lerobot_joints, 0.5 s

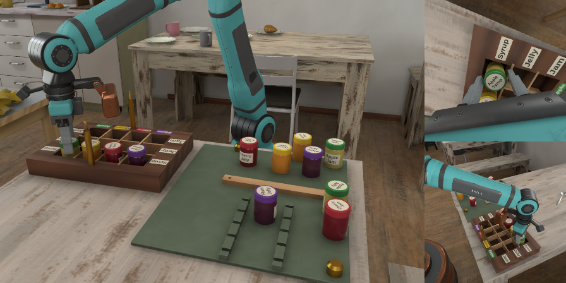R joints 18 16 95 0 69 -149, 761 -229 64, 0 0 -100, -76 -65 0, 54. Camera 1388 472 467, -82 -40 -42, -44 90 -1
{"j1.pos": 18.1, "j2.pos": 15.6, "j3.pos": 94.8, "j4.pos": 0.0, "j5.pos": 69.5, "j6.pos": -148.9, "grip.pos": 49}

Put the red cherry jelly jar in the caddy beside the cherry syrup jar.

{"j1.pos": 16.8, "j2.pos": 12.8, "j3.pos": 91.9, "j4.pos": 0.0, "j5.pos": 75.2, "j6.pos": -143.9, "grip.pos": 54}
